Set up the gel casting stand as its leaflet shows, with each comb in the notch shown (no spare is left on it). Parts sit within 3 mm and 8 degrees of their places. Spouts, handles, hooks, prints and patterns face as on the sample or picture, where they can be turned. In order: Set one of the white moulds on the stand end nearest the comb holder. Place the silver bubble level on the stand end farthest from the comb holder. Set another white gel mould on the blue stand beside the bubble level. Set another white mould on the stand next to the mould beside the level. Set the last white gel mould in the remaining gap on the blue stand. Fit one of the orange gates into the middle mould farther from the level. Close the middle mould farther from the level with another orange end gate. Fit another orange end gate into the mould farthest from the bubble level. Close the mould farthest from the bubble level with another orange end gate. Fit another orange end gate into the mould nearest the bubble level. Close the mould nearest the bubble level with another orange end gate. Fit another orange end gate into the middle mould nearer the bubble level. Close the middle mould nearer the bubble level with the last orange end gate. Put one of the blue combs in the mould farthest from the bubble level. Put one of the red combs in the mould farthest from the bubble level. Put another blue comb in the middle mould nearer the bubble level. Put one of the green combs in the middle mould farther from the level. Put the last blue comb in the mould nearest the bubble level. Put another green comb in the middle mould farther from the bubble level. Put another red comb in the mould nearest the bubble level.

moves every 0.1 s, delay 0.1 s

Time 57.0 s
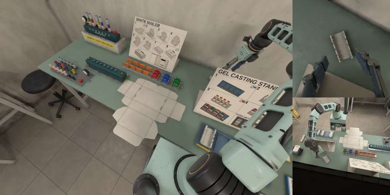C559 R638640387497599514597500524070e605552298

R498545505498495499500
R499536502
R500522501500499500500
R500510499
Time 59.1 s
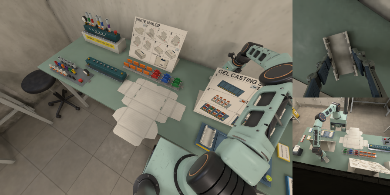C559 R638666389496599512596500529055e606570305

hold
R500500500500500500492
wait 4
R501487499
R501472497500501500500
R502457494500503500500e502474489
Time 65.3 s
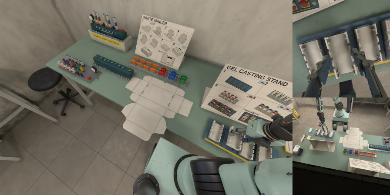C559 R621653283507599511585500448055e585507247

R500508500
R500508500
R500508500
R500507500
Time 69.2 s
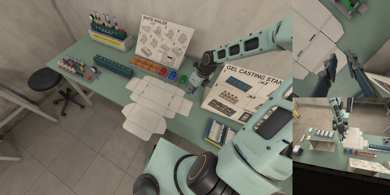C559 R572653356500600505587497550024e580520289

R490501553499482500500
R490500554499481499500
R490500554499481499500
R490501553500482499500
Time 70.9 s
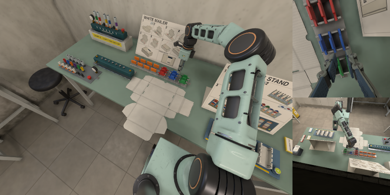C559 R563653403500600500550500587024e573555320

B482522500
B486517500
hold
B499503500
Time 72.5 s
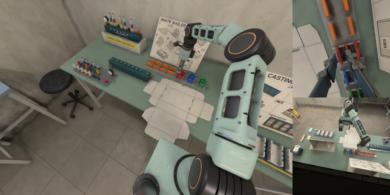C559 R563653403500600500550500587024e574555320

B500538499
B500538499
B499538500
B499538500
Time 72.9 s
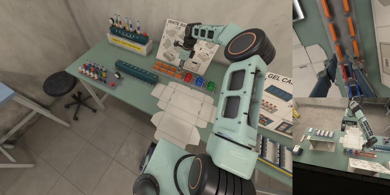C559 R563653403500600500550500587024e572555321

B500538500
B500538500
B500536500
B500534500
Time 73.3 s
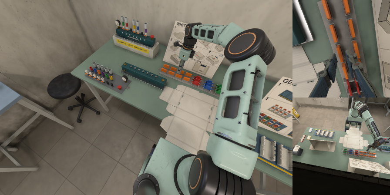C559 R563653403500600500550500587024e574555320

B500532500
B500530500
B500527500
B499524500
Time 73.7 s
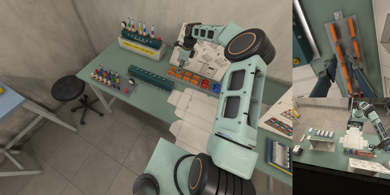C559 R564653403500600500550500587024e573555321

B499521500
B500517500
B500514500
B500510499
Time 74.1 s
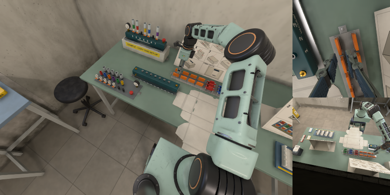C559 R564653403500600500550500587024e573555321

B500507499
hold
hold
hold
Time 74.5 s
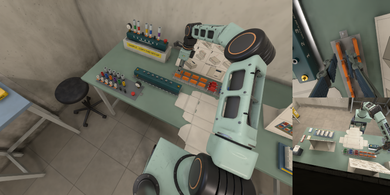C559 R564653403500600500550500587024e574555320

hold
hold
R498508498
R497515496
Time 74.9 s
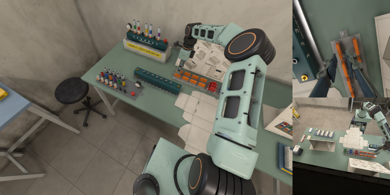C559 R563653403500600500550500587024e574555320

R497518497
R499516499
R499513500
R500510501
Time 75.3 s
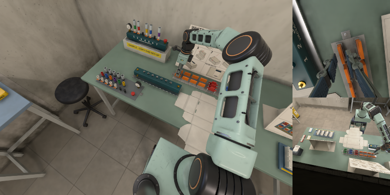C559 R563661402500600500550500587024e574557321

R500506500
R500503500
hold
R500500500500500500476
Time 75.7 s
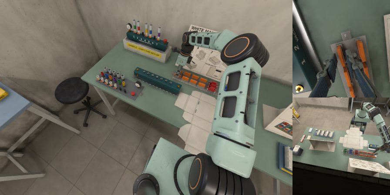C559 R563663402500600500550500587024e574559322

hold
hold
hold
hold
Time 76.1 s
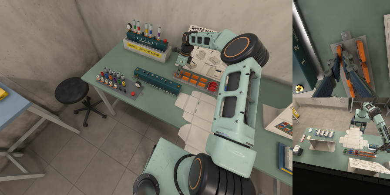C559 R563663402500600500550500587007e574559322

hold
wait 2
R500489500
R501476499
R508465493
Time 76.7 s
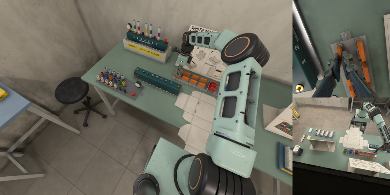C559 R562661402500600500550500587007e574558321

R517463484
R529474474
R536488466
R539497463
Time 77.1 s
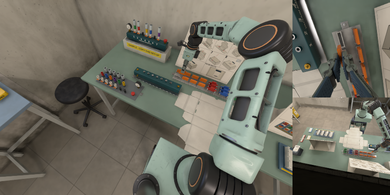C559 R569648395500600501550499587007e579546314

R539499463e526483472
R539500463
R538500464
R539500464
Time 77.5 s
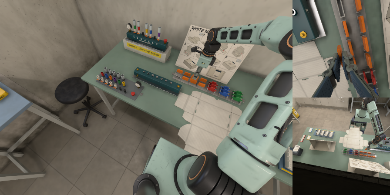C559 R589647377500600501549499587007e592535298

R538500464
R538500463499501500500
R539499463
R540500463
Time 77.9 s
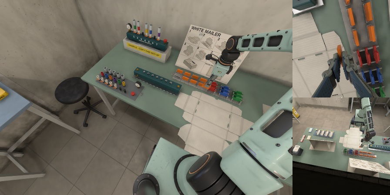C559 R603647363500600500550499587007e597531288

R540500463e516496470
R538500464e516497471
R539500464e513497472
R538500464e511498474
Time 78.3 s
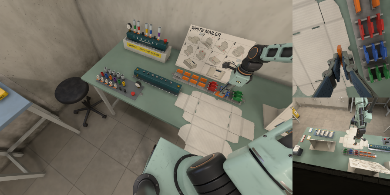C559 R623647344501600500550500587007e605528272

R538500464500501501500e510499474
R540499463e510500475
R540500464e510502476
R539500464e510503476
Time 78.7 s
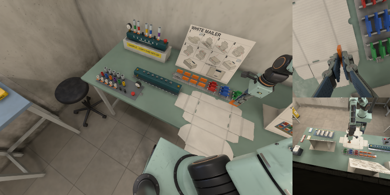C559 R638647330500600500551500586007e608528264

R539500463e510504476
R539500463
R539501463
R538500465
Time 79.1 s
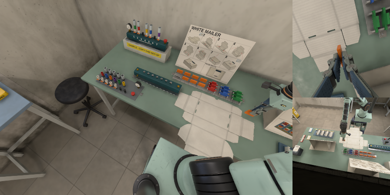C559 R655647314499600500551500586007e613530253

R540500463
R540501463
R539500464
R539500464
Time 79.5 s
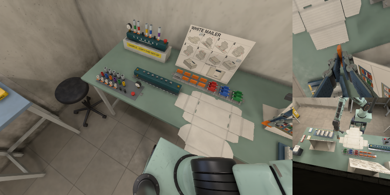C559 R674647296499600500551500586007e618536243

R539500464
R539501465500501499500
R539500464e512522486
R539500463
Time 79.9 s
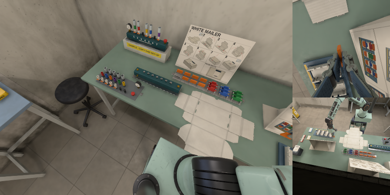C559 R689647282500600500551500586007e622542239

R540501463
R539501466
R537503467
R528508475
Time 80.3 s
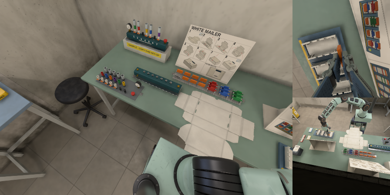C559 R708647263499600500552500585007e629559235

R518513485
R509509493
hold
hold
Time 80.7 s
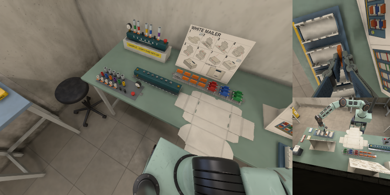C559 R715651257500600500552500585007e631566237

hold
R500505498
R501508495500501500500
R501506496
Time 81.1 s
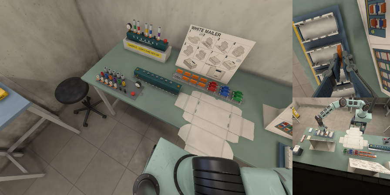C559 R715652257500600500552500585007e631566236

hold
R500500500
hold
R500501500
R500503500
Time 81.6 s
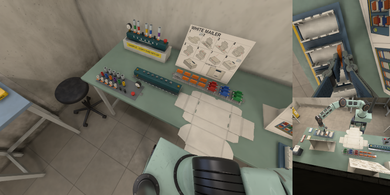C559 R715653256500600500553500585007e631566236

R500507500
R500509500
R500509500
R500510500
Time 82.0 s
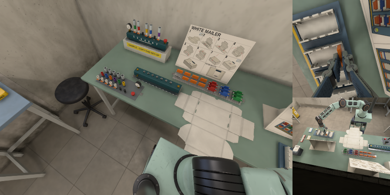C559 R715655256501600500553500585007e632568236

R500512500
hold
hold
hold
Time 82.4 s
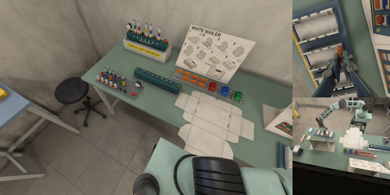C559 R716658256500600500553500585007e632569236

R500506500
R500509500
R500510500
R499509500
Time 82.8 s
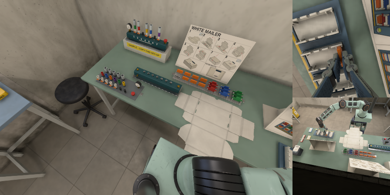C559 R716659256500600500553500585007e632570236

R499507500
R500506500
hold
hold
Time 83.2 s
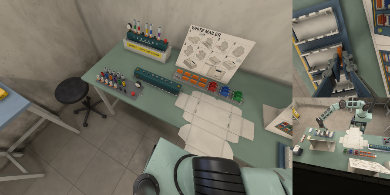C559 R716660256501600500553500585007e632570236

R500504500
R500502500500500501510
R500502500500500501509
hold
hold
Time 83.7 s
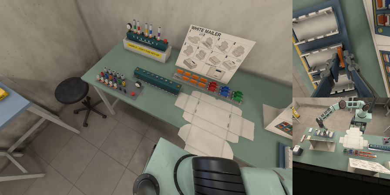C559 R715660256500600500553500585016e632570237

R499497501
R499489501
R497480503500500500508
R484480514
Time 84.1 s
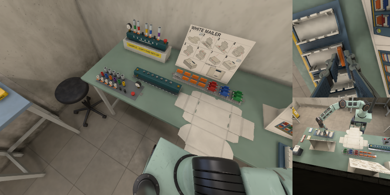C559 R715656257500600500553500585016e631567236

R468487526
R460494532500500500500e486460494
R458498535e486466497
R457500536
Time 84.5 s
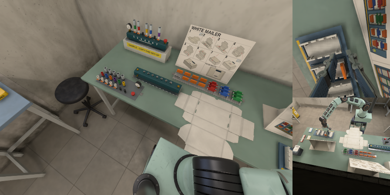C559 R699652270501600500553500585024e626550234

R458500535
R458500536
R458500537
R459500537
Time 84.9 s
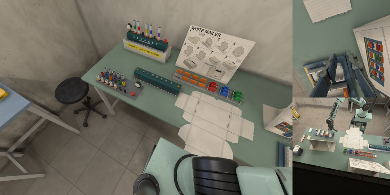C559 R681652286501600500553500585024e620540240

R460499538
R460499538
R461500538
R462500538e492493519
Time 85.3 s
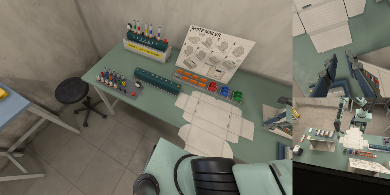C559 R664652303501600500552500585024e615533249

R462500539e493495520
R462500539
R463500539500499500500
R463500541
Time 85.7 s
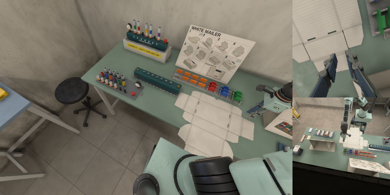C559 R649652318500600500552500585024e613531256

R463500540
R464500539
R464500540
R463500541
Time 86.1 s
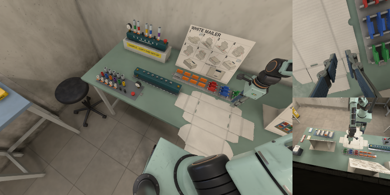C559 R631652338500600500552500586024e607531272

R462500540
R463500539
R464500540e490509527
R463501540500499500500e489511527
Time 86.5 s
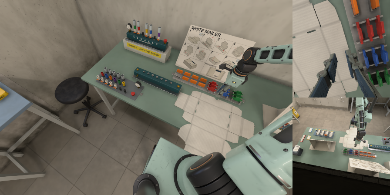C559 R617652353500600500552500586024e603532282

R463500540
R464500540
R464500540
R463501540
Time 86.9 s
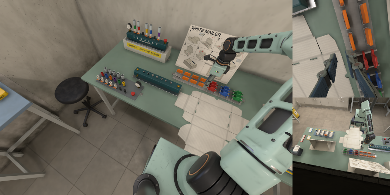C559 R598652374500600499551501586024e595539298

R463501540
R463501541
R465503538501499500500
R474508528
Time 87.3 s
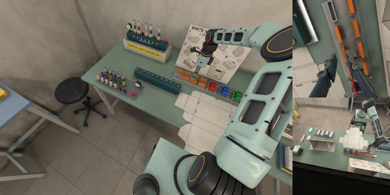C559 R584652389500600499551501586024e588545308

R483513518
R493510509
hold
hold
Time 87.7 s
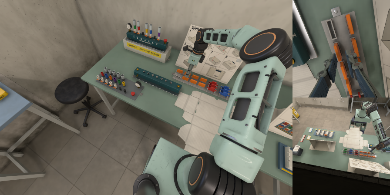C559 R578656396500600500551500586024e582552316

hold
R497505496
R494511493500499500500
R496514495
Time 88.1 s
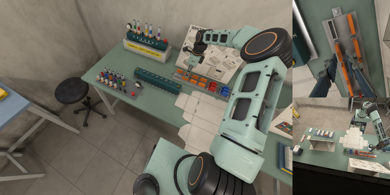C559 R577658395500600500550500586024e582552315

R499514499
R500509500
R500503500
hold
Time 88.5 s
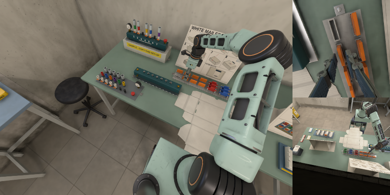C559 R576663394500600500550500587024e582553316

R500500500500500500476
hold
hold
hold
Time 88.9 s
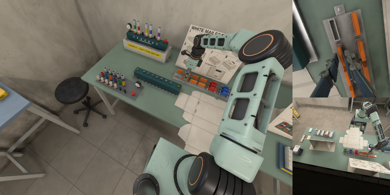C559 R576663394500600500550500587012e582553316

hold
hold
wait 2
R500488500
R501475499e503487492
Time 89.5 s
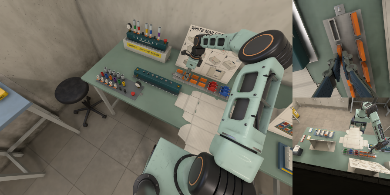C559 R576663394500600500550500587007e582553316

R508465491
R516464480
R525474469
R532488461
